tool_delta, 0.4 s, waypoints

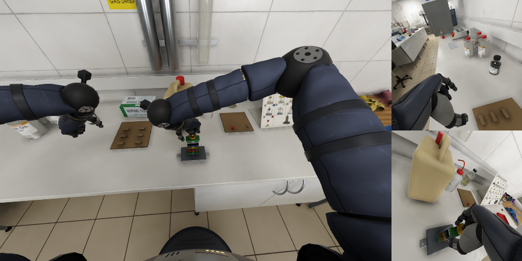R -38 410 356, 0 100 0, 59 0 81, 18, tips 17 25 124, 15 71 125, 6 44 74, -10 40 66, -21 39 59. L -412 359 356, -8 92 38, 98 0 20, 39, tips 15 -9 124, 15 -84 125, 7 -44 74, -10 -40 66, -21 -39 60. Base. Camera 561, 0 73 68, 100 0 0

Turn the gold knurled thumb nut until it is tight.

R471503500500500500501t498498500i501499500m500500500r500499500l500500500 L500500500500500500499t499500500i500500501m500500500r500500501l499499499 B500500500
